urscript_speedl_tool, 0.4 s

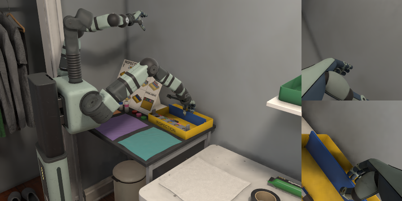R 215 696 1517, -2 99 14, 63 -10 77, 28, tips 12 19 104, 17 60 106, 4 60 105, -10 61 102. L -35 198 1687, 55 58 60, -8 75 -65, 80, tips 12 7 104, 18 -85 106, 3 -86 105, -11 -86 102. Base. Camera 757, 0 38 93, 100 0 0

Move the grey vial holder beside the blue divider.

speedl(in_tool([0.008, -0.009, -0.075, 0.04, -0.08, -0.13]), a=5) # right
rq_move(157) # right
set_thumb([0.000, -0.003, 0.000]) # right
set_index([-0.001, 0.003, -0.001]) # right
set_middle([0.000, 0.002, 0.003]) # right
set_ring([0.000, 0.002, 0.000]) # right
speedl(in_tool([0.000, 0.000, 0.000, 0.00, 0.00, 0.00]), a=5) # left
rq_move(3) # left
set_thumb([0.000, 0.000, 0.000]) # left
set_index([0.000, 0.000, 0.000]) # left
set_middle([0.000, 0.000, 0.000]) # left
set_ring([0.000, 0.000, 0.000]) # left
set_base([0.000, 0.000, 0.000])
